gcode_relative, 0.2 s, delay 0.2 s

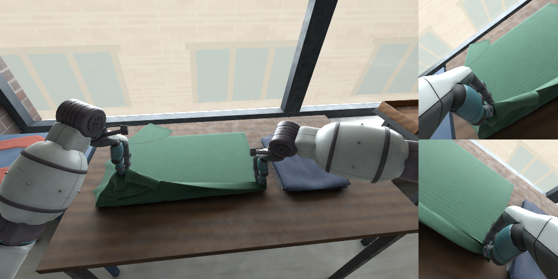R 660 -253 853, -30 0 -95, 95 0 -30, 0, tips 22 51 151, 29 70 154, 6 68 153. L 679 258 946, -30 0 -95, -95 0 30, 0, tips 22 -53 151, 32 -69 154, 6 -66 152. Base. Head -5 40. Camera 190 -7 1474, 76 -7 -64, -9 -100 0

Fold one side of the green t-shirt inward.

T1 G91 G1 X0.7 Y-0.1 Z-0.2
T2 G91 G1 X1.4 Y-0.1 Z0.2
